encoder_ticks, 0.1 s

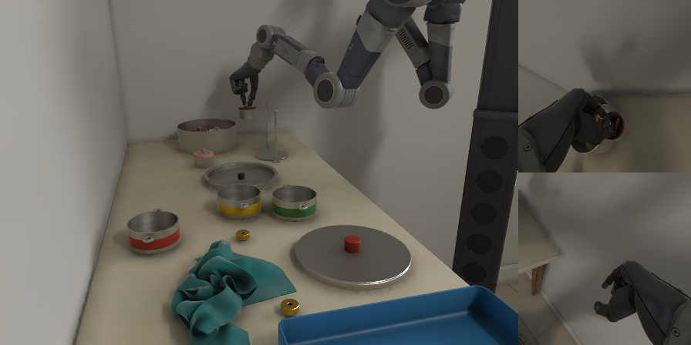R joints 42 5 -42 141 -13 -108 17, 354 -251 223, 4 -2 -100, 91 -42 4, 17, tips 15 25 124, 15 70 126, 6 43 74, -10 40 66, -21 39 59. L joints -12 39 -10 73 -2 -73 13, 621 44 147, 3 0 -100, -99 15 -3, 3, tips 15 -32 125, 16 -56 126, 6 -44 65, -10 -41 58, -22 -41 52. Torso joints 710. Base. Camera -169 1228 404, 50 -80 -34, -85 -53 -3
2529,2100,1569,3656,1894,820,2243,17,15,25,124,15,70,126,6,43,74,-10,40,66,-21,39,59,1917,2491,1935,2877,2024,1212,2191,3,15,-32,125,16,-56,126,6,-44,65,-10,-41,58,-22,-41,52,710,0,0,2048

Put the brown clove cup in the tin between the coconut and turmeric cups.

2529,2099,1570,3657,1894,820,2242,17,15,25,124,15,69,126,6,43,74,-10,40,65,-21,39,59,1989,2537,1954,2803,2141,1251,2009,0,16,-40,123,17,-48,123,6,-45,64,-10,-42,57,-21,-41,52,710,0,0,2048
